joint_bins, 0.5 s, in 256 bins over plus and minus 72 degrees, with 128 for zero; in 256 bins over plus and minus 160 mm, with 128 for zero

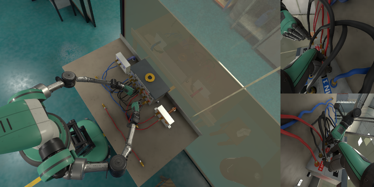R joints 91 40 -118 81 17 2 9, 644 -116 105, 81 0 -59, -1 100 0, 0, tips 15 36 124, 16 58 126, 6 44 65, -10 42 57, -22 42 52. L joints 64 21 -80 56 90 -15 -91, 690 35 56, 81 2 -59, -1 100 1, 0, tips 17 -37 125, 16 -57 126, 7 -45 62, -10 -43 57, -22 -41 51. Torso joints 335. Base. Camera 322 -361 1354, 28 24 -93, 81 -58 9

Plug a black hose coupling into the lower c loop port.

128 130 129 132 127 126 127 0 128 128 128 128 128 128 128 128 128 128 128 128 128 128 128 130 137 118 147 88 133 177 0 128 128 128 128 128 128 128 128 128 128 128 128 128 128 128 128 129 128 128
